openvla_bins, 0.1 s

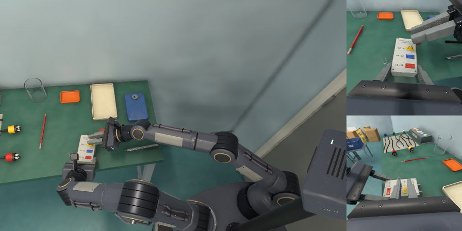R -329 97 1056, -94 19 30, 0 -85 53, 16. L -360 180 1070, -11 -31 94, 99 9 14, 66. Camera 1085, 17 -52 -84

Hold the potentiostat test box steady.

126 130 131 128 127 129 36 128 128 129 129 127 129 129
